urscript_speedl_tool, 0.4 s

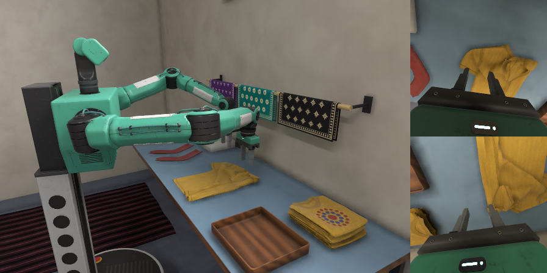R 174 482 1122, -1 100 1, -45 -2 89, 46. L 101 489 1385, -1 100 0, 53 0 -85, 45. Base. Camera 637, -1 31 95, 100 3 0

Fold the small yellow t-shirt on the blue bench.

speedl(in_tool([-0.114, 0.057, 0.109, 0.00, -0.01, 0.00]), a=5) # right
rq_move(159) # right
speedl(in_tool([0.049, 0.035, 0.110, 0.00, 0.00, -0.32]), a=5) # left
rq_move(165) # left
set_base([0.000, 0.000, 0.000])
